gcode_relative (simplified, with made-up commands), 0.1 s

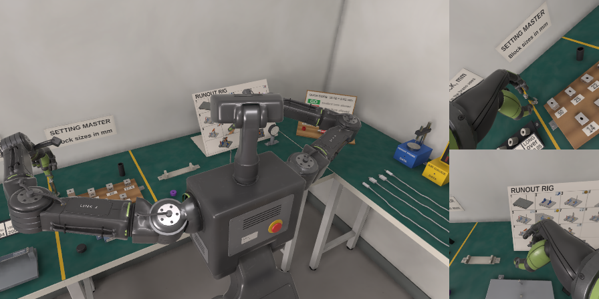R 501 -227 202, 17 62 -76, 96 -27 0, 33, tips 15 14 124, 15 80 126, 6 43 74, -10 40 66, -21 39 59. L 569 473 155, 1 -9 -100, -98 20 -2, 33, tips 15 -23 124, 24 -71 125, 6 -71 125, -10 -40 65, -22 -39 59. Base. Camera -508 375 882, 71 -41 -57, -49 -87 2

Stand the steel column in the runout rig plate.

T1 G91 G1 X0.0 Y0.0 Z0.0 A0.0 B0.0 C0.0 S32.9
T2 G91 G1 X2.6 Y8.8 Z-0.9 A1.4 B0.3 C-0.6 S33.5
T2 M100 (thumb) 0.1 1.7 -0.2
T2 M100 (index) 0.0 -2.1 -0.1
T2 M100 (middle) 0.0 -1.4 -0.3
T2 M100 (ring) 0.0 -1.0 0.7
